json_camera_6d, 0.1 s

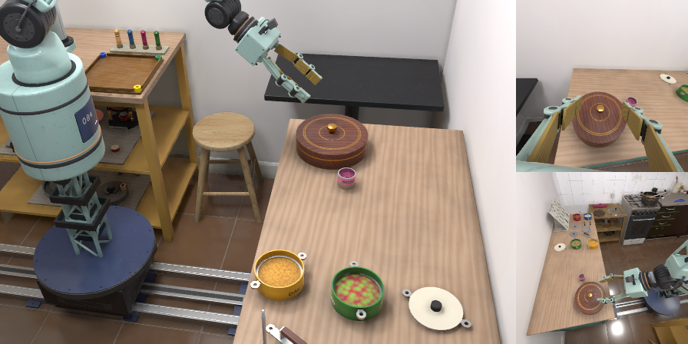R 152 -261 1639, 76 64 12, -39 59 -70, 100. Camera 1050, -4 -78 -63
{"arm": {"position": [0.152, -0.261, 1.639], "rotation": [0.527, -0.482, -0.700, -0.390, 0.594, -0.703], "gripper": 0.100}}

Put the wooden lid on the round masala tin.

{"arm": {"position": [0.144, -0.270, 1.635], "rotation": [0.529, -0.479, -0.700, -0.397, 0.590, -0.703], "gripper": 0.100}}
